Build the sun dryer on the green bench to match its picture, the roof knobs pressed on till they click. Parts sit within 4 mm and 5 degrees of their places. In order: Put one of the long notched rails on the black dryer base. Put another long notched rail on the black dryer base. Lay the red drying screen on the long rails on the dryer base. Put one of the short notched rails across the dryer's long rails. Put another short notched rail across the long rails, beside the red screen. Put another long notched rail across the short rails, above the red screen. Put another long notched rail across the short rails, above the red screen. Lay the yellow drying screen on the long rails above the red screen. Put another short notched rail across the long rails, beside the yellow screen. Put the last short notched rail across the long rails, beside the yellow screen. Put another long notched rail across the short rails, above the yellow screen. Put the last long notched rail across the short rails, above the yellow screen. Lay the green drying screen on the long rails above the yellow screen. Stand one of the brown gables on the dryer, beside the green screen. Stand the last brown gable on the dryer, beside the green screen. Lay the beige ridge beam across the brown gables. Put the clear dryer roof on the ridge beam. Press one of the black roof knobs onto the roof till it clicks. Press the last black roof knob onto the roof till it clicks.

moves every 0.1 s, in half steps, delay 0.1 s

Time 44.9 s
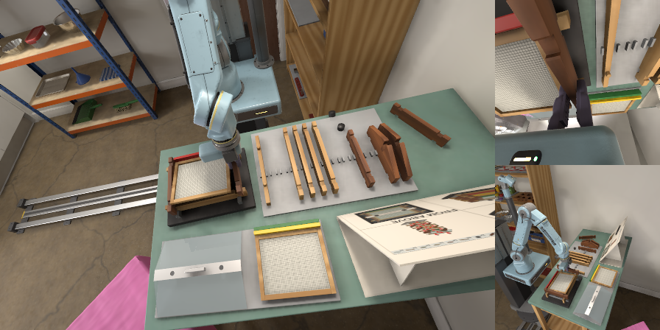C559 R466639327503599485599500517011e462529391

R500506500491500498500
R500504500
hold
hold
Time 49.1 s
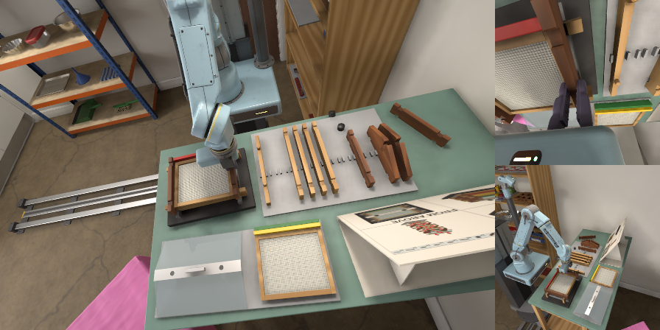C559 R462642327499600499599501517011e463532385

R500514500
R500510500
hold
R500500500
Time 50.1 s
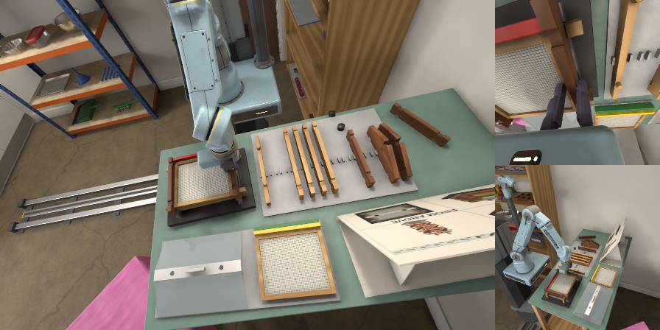C559 R462644328499600499599501517018e463533384

R503498500
R504494501
R504482501
R503460500
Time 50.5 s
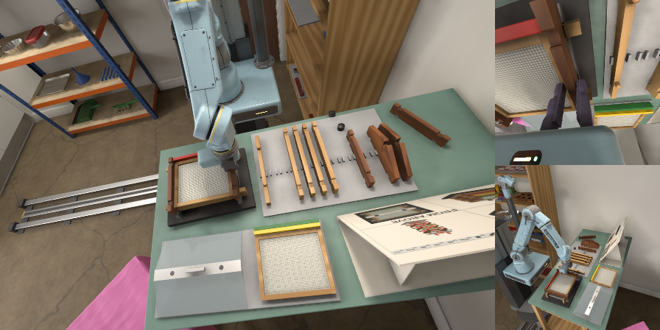C559 R462643328499600499599501517018e463533384

R524456503
R568478514501502499500
R607504520
R616520522500504500500
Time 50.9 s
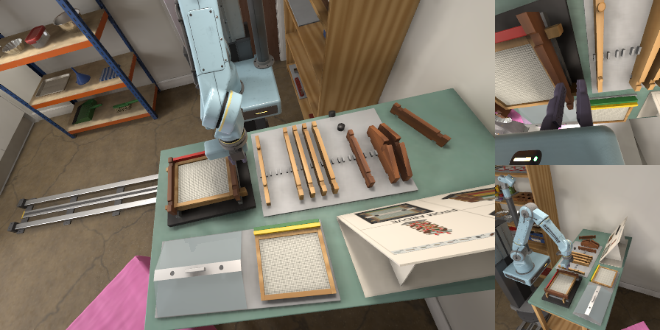C559 R472637330499600499599501516018e465530390

R611528521500506500500
R596532520
R573532516500502500500
R546526510
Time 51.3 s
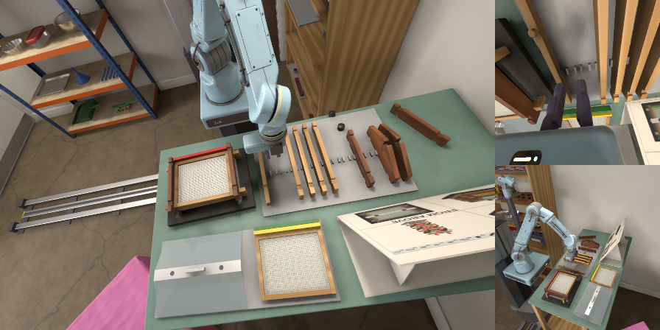C559 R495643334499600499599501513018e476533390

R524518503
R510512501
R501506501
hold
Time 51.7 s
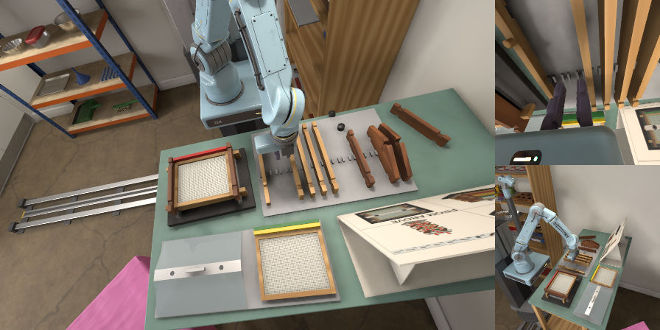C559 R500646335499600499599501513018e481536389

R500500500
hold
hold
R520510502500500497500e518508501
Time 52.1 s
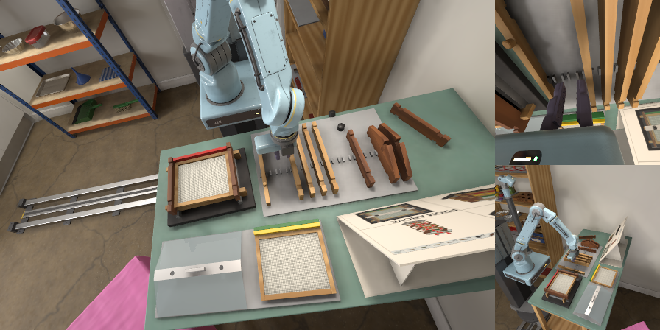C559 R500647335499600499599501513018e481536389

R540520504e530516497
R537520504e524516495
R517516502
R506518500
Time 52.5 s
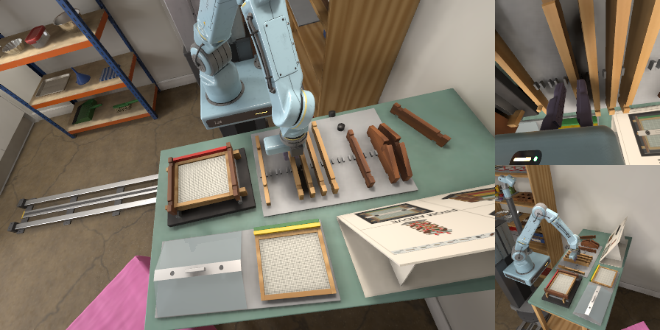C559 R506650336500600499599500513018e485538388

R503524500
R497522500
R494518500500500500482
R496510499
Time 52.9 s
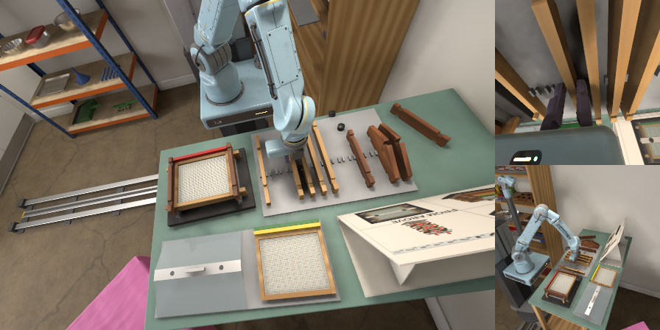C559 R506655336501600499599500513018e487541386

hold
hold
hold
hold
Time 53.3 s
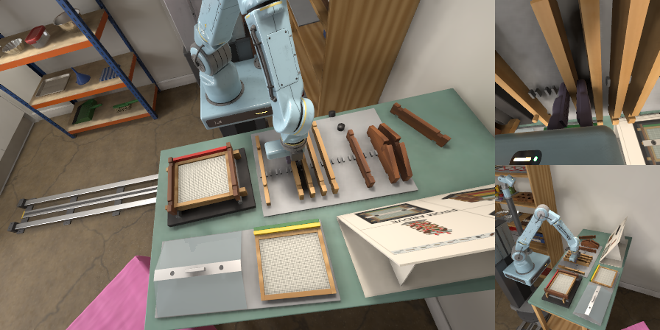C559 R506655336500600499599500513011e487541385

R500496500
R500482500
R497462500500498500500
R487436496500482500500
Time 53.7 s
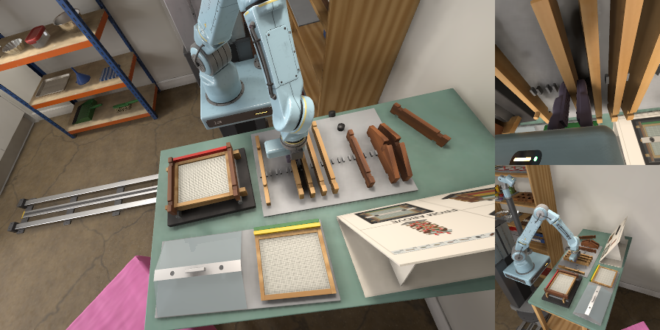C559 R506653336500600499599500513011e487540386

R474416490500466500500
R454420482500452500500
R441434475500444500500
R429452470500444500500
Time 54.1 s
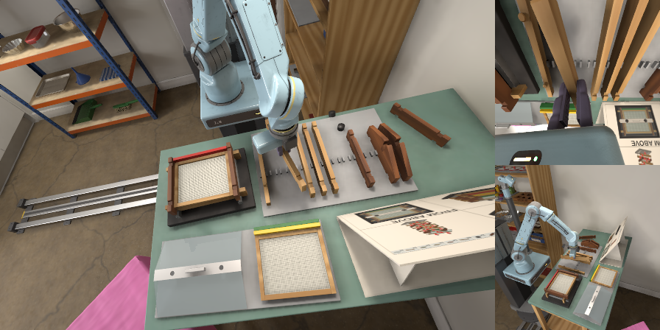C559 R498636333500600499591500540011e477533391

R422462469500444500500
R418472468500444500500
R415478465499442501500
R417486466497444500500
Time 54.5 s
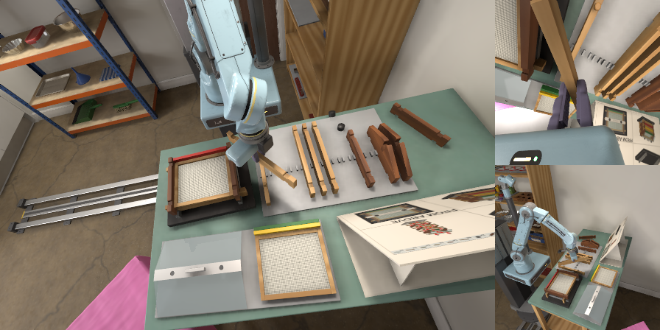C559 R481629326501600499566500575011e464530391

R414490467500444500500
R412494465500442500500
R414498464500442500500
R414502467500444500500
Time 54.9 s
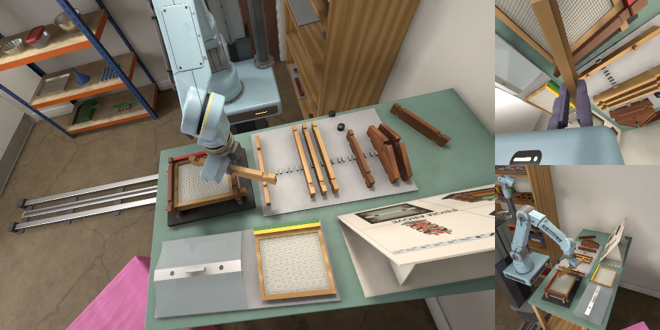C559 R462627318500600499528500596011e454530387

R415506465499444501500
R419510466497452500500
R428514472500462500500
R451520482500478500500
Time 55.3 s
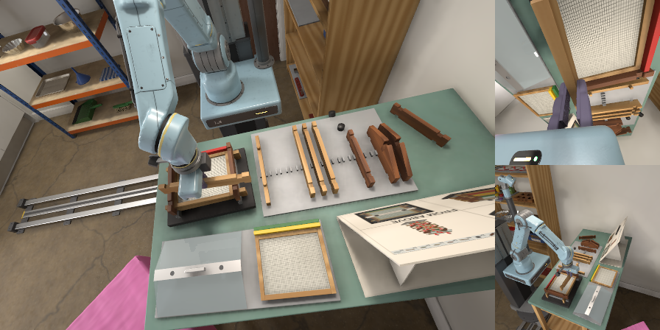C559 R444628311500600499490501599011e445533381

R477522490500492500500
R493516496
R499510499
hold
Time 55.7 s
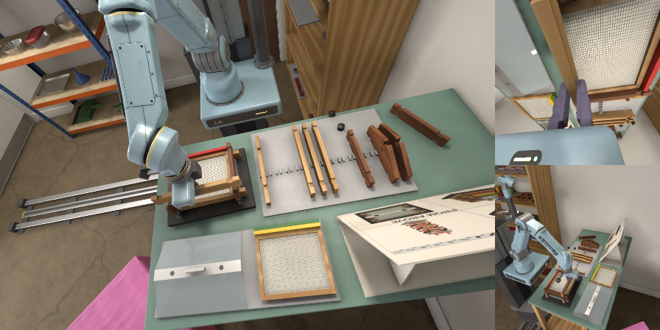C559 R439632309500600500483500599011e441535377

hold
hold
R501506501500498500500
R501512501
R501514501e508504491
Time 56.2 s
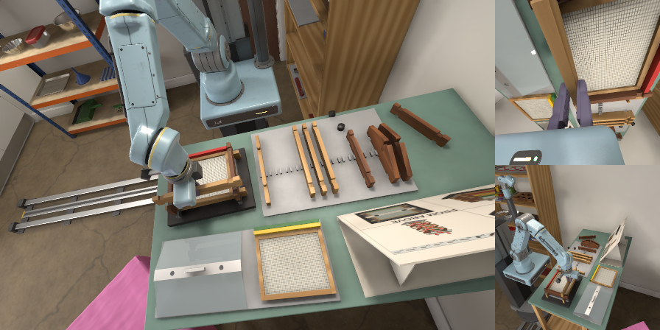C559 R439634309500600500482500598011e441536376

R500512500
R501514499
R500516500
R500516500
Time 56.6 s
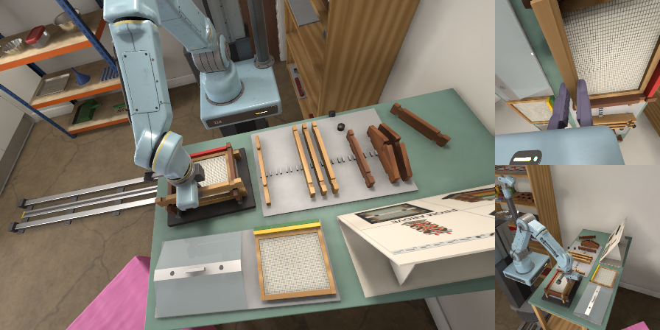C559 R439637309500600500482500598011e442536375

R500514500
hold
hold
R500502500
R500500500
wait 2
R500500500500500500510
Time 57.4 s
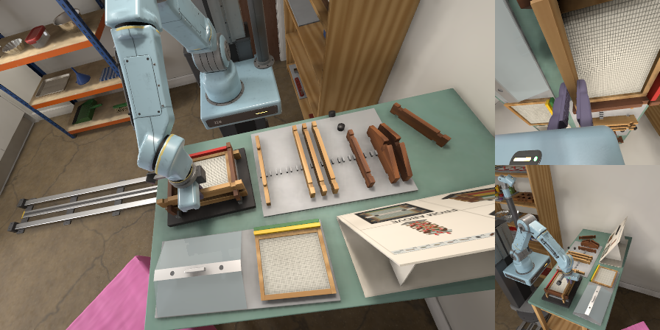C559 R439639309500600500482500598011e442537374

R500500500500500500507
hold
hold
R499498501
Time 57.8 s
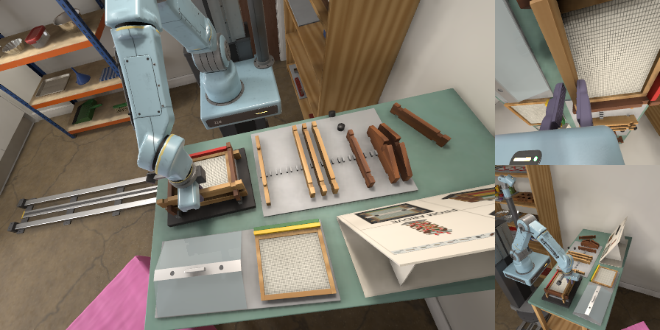C559 R439639309500600500482500598018e442537374

R499494504
R500480506
R504460504
R522450509500514500500
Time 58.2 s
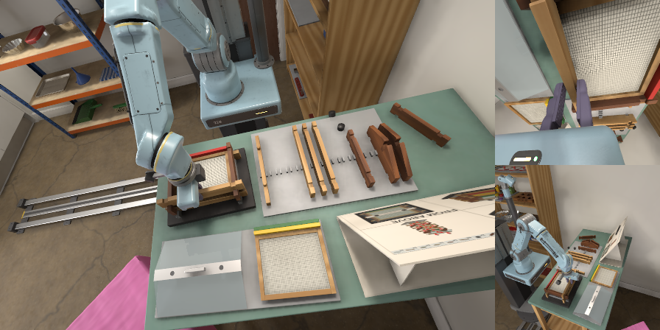C559 R439637310500600500482500598018e442536375

R550456519501534501500
R572470526501548501500
R579488529500554500500
R578502531501556499500
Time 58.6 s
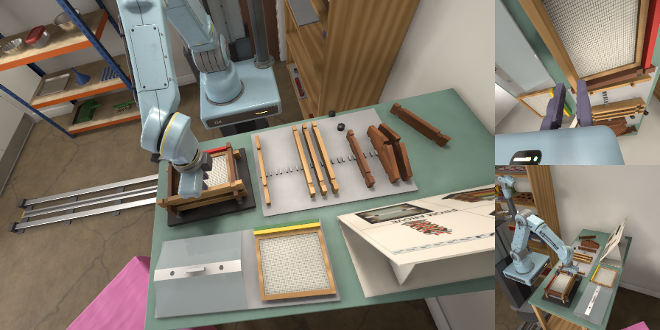C559 R449628313500600500504500600018e448532382

R579510529500554500500
R580516528500556500500
R578518531500554500500
R578522531500556500500
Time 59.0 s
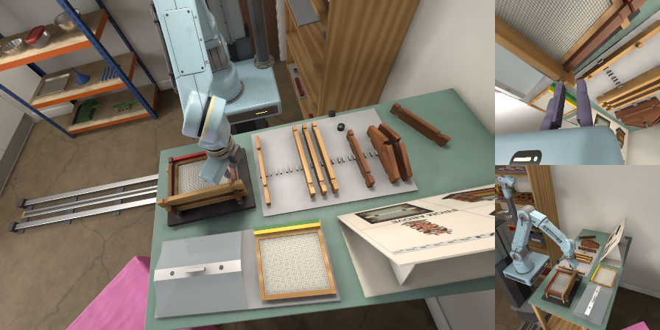C559 R466629320500600499544501590018e457530386

R576522530500556500500
R578524528500556500500
R576526530500556500500
R575528528500554500500
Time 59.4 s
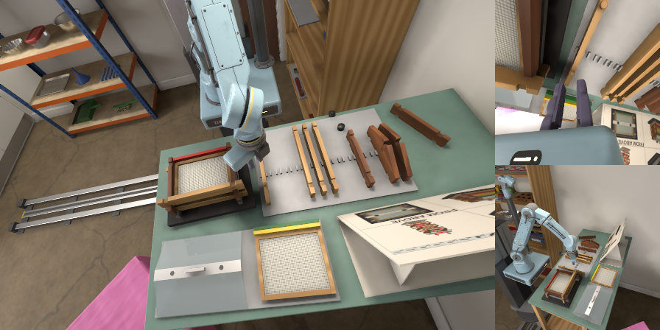C559 R483634327500600499578501563018e467531388

R575532528500556500500
R570532527500552500500e560518509
R565530524500544500500e557518509
R553528519500532500500e544516505
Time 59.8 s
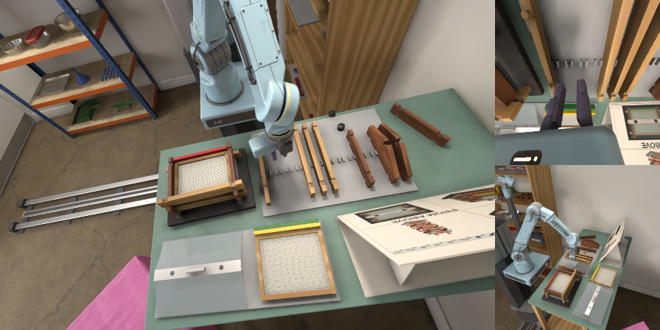C559 R499641333500600498596501527018e479534390

R534524513501516499500e530514500
R519516506e515510498
R506510503500500500500e506504497
R501506501
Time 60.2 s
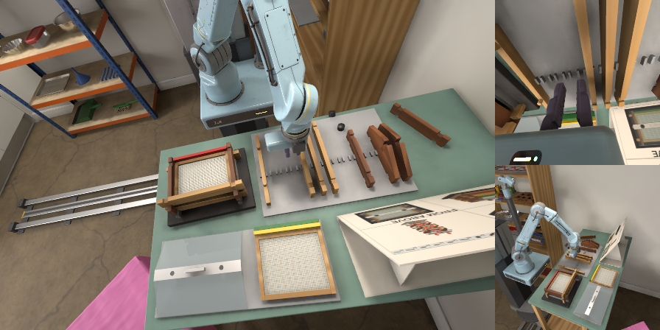C559 R507646336500600499599500513018e486537391

hold
hold
hold
R521510503
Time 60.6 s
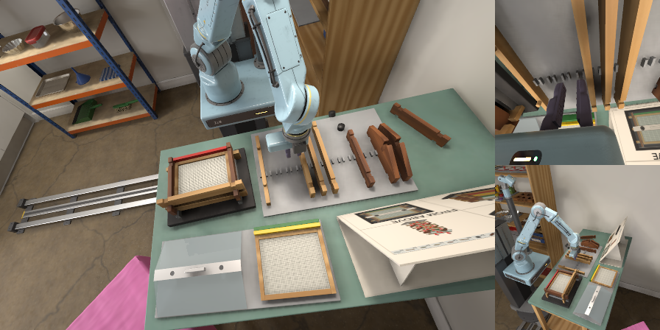C559 R508647336500600499599500513018e486538390

R541518505
R537520504
R520516502
R507520501
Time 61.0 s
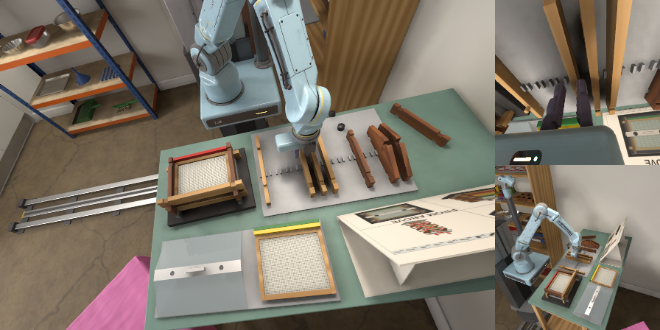C559 R514650337500600499599500513018e490540390

R500524500
R496522499
R494516500500502500482
R496510502
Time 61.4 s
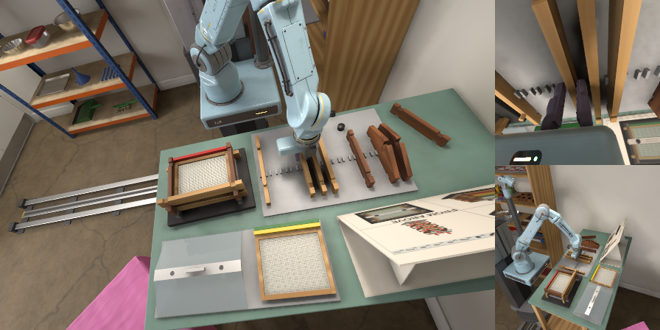C559 R514655337500600499599500513018e492542388

hold
hold
R499498499
R499484499
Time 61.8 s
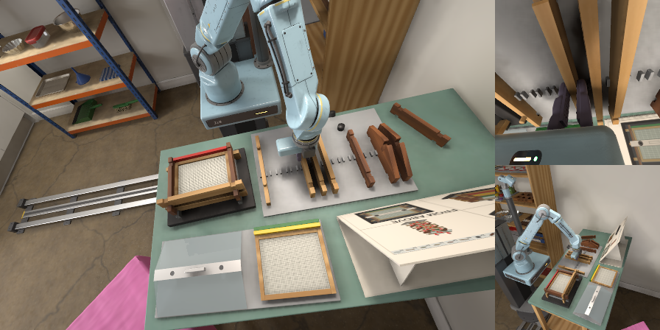C559 R514655337500600499599500512011e492543387

R496462499500496500500
R476440502500482500500
R451428503500466500500
R431434504500454500500
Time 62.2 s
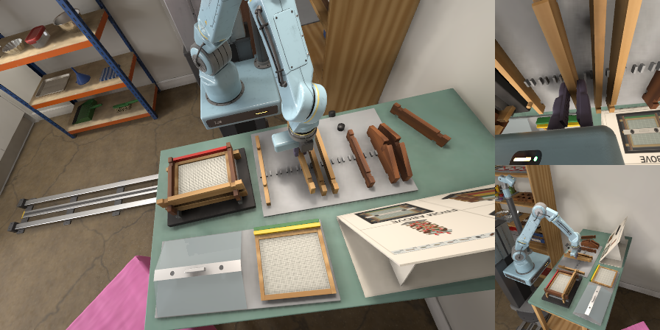C559 R510646337500600499598500521011e488538390

R417446505500444500500
R410458506500442500500
R407464506500442500500
R407470506500442500500
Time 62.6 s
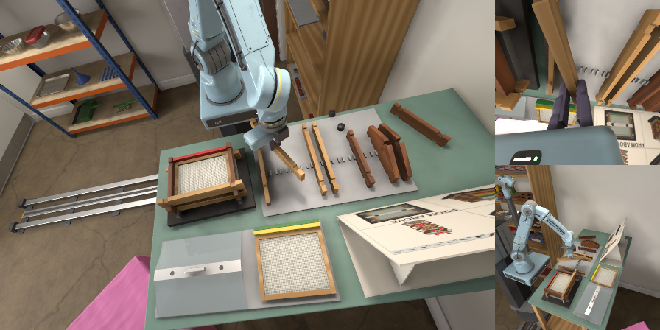C559 R491634338500600499581500559011e471529395

R404474504499442501500
R404478504500442500500
R404482507501442501500
R401484507500442500500
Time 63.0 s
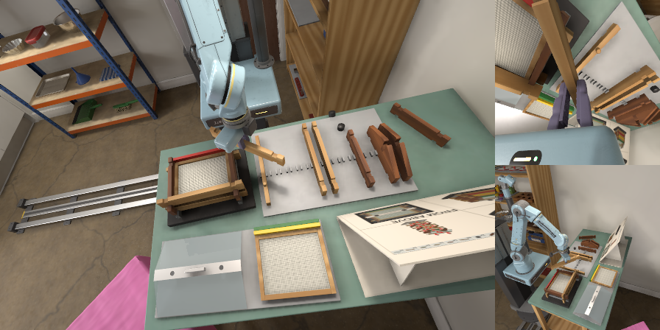C559 R471629339501600499548501588011e458525400

R400486505500442500500
R400492505499442501500
R404498507499444501500
R410506506500450500500
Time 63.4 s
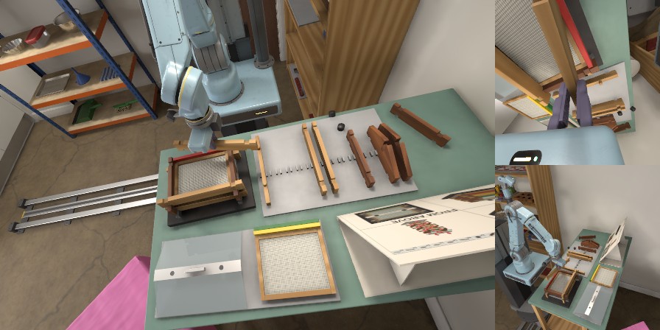C559 R449627340500600499506501600011e448523403

R421514503500460500500
R449524502501478501500
R477528501
R496520499
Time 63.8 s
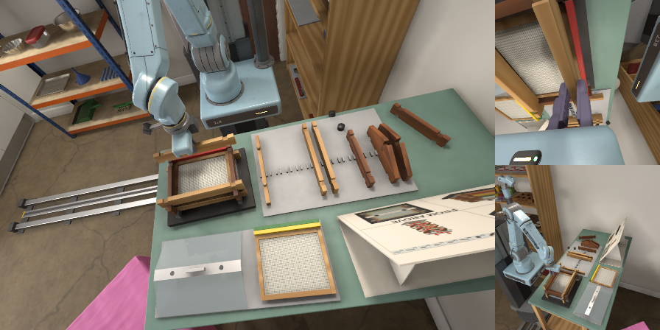C559 R434631341500600500483500598011e443523401

R500510500
hold
hold
hold
R500510497499500499500
